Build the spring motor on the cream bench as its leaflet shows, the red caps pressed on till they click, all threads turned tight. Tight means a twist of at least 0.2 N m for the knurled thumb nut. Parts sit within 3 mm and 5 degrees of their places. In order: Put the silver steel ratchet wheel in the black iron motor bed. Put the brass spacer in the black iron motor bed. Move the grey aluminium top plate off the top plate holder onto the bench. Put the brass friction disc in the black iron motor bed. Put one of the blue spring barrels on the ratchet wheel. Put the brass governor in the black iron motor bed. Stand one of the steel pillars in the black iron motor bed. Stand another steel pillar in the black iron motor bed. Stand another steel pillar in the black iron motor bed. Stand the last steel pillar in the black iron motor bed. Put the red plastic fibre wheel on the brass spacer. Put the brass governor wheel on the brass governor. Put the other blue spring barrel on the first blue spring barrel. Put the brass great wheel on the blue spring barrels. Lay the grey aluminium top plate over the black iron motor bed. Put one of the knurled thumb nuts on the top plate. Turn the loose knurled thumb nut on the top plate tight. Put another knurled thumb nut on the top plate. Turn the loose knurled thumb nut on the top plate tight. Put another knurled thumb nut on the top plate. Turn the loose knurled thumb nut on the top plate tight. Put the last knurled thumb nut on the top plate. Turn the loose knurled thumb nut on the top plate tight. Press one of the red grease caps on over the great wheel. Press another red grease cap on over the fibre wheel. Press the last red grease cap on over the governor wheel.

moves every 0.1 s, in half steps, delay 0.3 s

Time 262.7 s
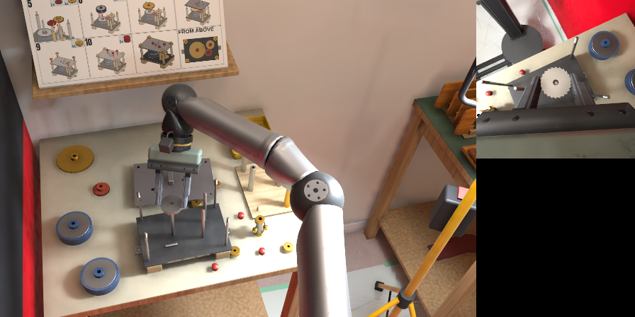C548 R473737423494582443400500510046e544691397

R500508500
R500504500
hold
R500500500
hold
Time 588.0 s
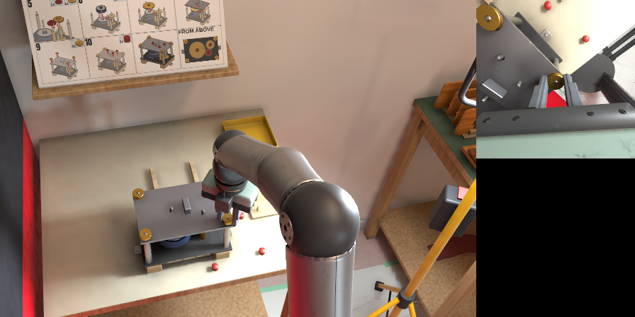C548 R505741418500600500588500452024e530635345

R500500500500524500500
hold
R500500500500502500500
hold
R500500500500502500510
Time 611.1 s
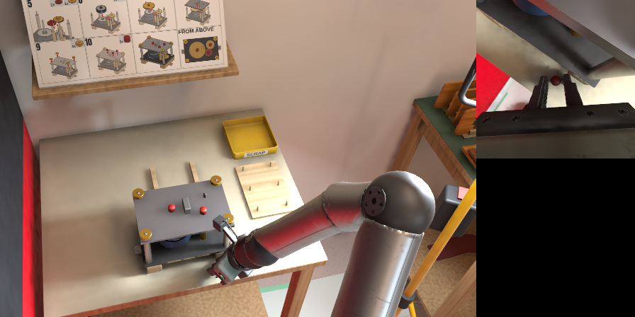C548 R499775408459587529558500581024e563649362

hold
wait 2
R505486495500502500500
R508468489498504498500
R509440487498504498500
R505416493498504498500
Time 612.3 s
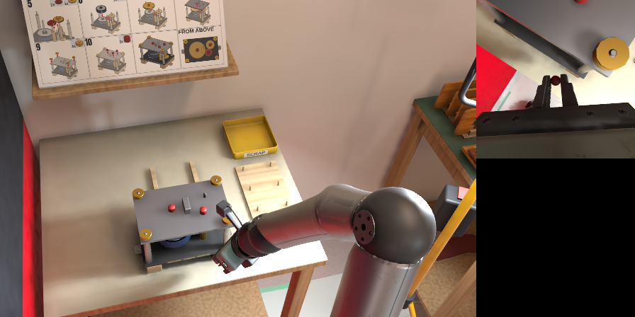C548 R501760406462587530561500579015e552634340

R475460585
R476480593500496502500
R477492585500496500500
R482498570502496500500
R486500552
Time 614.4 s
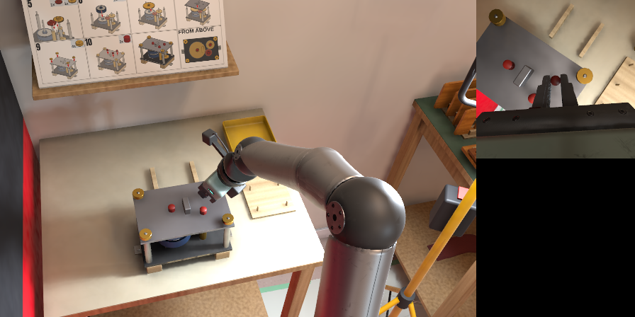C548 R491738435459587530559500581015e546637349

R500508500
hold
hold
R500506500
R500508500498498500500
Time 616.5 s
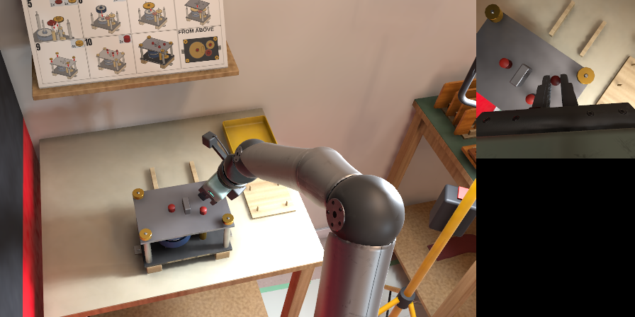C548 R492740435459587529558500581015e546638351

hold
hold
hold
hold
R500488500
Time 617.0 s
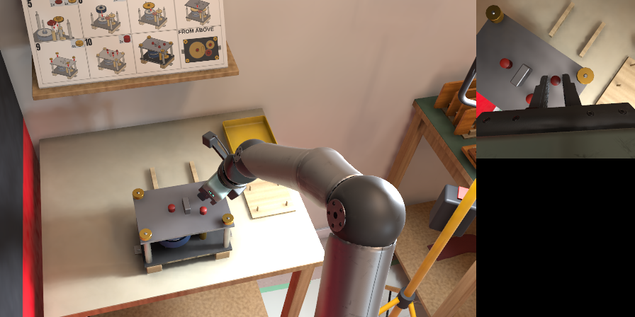C548 R492740435459586529558500581021e546638350

R501476496498500500500
R509472483495502495500
R518474469490500488519
R529466447482500476500
R538458430476500467500
R541456427475500462500
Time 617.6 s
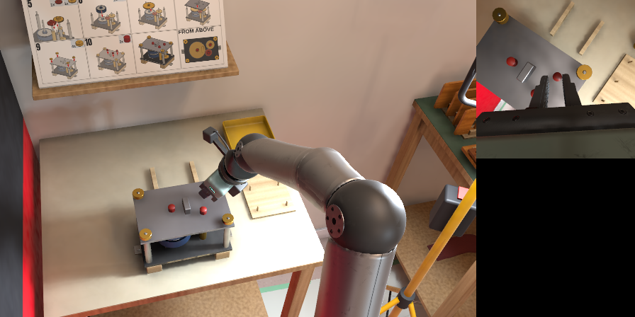C548 R493735433462588527559500581021e545636347

R542458431475500462500
R536462444477500471500
R527470454484500478500
R518480469491500486500
R510486480493500493500
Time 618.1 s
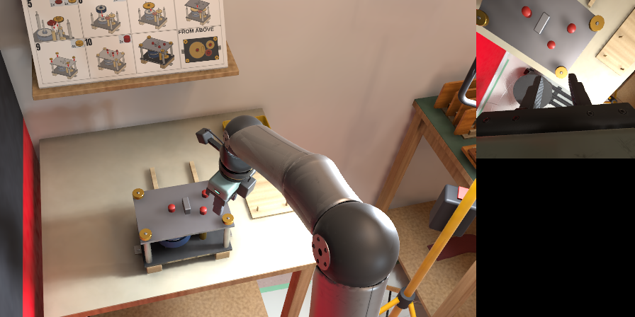C548 R503723415491599507558500581040e539630333

R506494491
hold
hold
hold
hold
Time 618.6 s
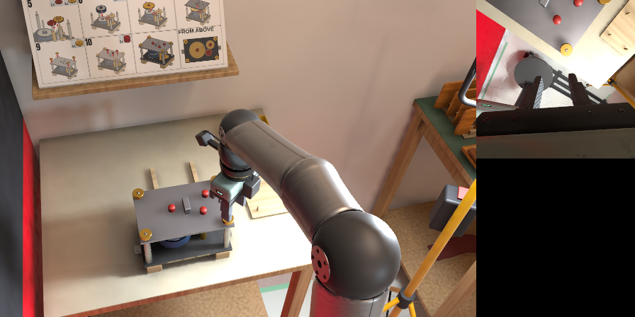C548 R507719408500600500558500581040e538629329

hold
hold
hold
hold
hold
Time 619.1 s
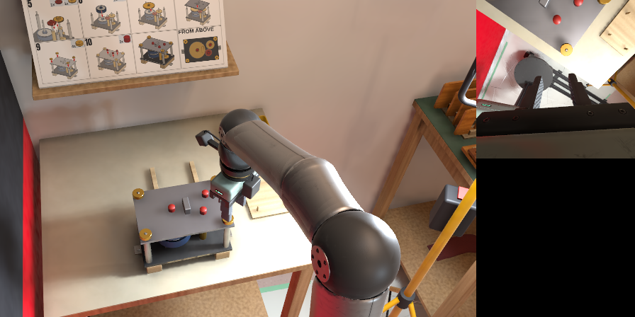C548 R507719409500600500558500581040e538629329

hold
hold
hold
hold
hold
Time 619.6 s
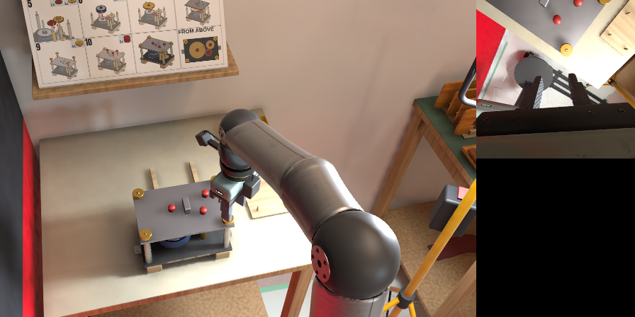C548 R507719409500600500558500581040e538629329

done
